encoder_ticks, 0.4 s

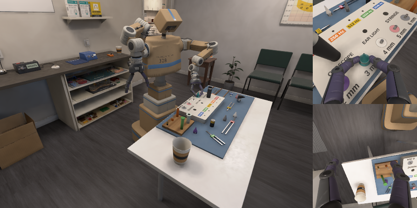R joints 139 14 124 68 64 57 99, 417 -527 251, 0 0 -100, 0 100 0, 126, tips 0 -74 146, 0 74 147. L joints 98 11 -114 110 -44 -44 -123, 458 13 61, 60 -36 -71, -52 -85 0, 18, tips 0 17 146, 0 -18 146. Torso joints 383. Base. Camera 1163 -999 634, -67 56 -49, 63 78 2
3625,2206,3461,2816,2782,2696,3175,126,0,-74,146,0,74,147,3159,2170,752,3304,1543,1547,646,18,0,17,146,0,-18,146,383,0,0,2048

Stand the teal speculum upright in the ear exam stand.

3625,2206,3461,2816,2782,2697,3176,126,0,-74,146,0,74,147,3158,2170,751,3303,1545,1546,644,21,0,19,146,0,-20,147,383,0,0,2048
